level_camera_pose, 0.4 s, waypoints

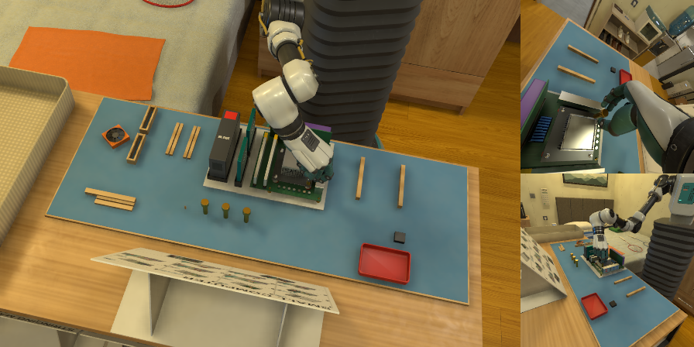R 164 1015 686, -1 100 0, 88 0 -48, 21, tips 15 29 125, 24 65 126, 6 65 125, -10 41 62, -22 40 56. Base. Camera 1113, 4 83 55, 100 -5 0
R541754422499600500588500452021t500500500i500500500m500500500r500500500l500500500 B500500500

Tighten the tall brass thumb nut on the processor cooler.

R541754422500600500598500520021t499500500r500500504l501499503
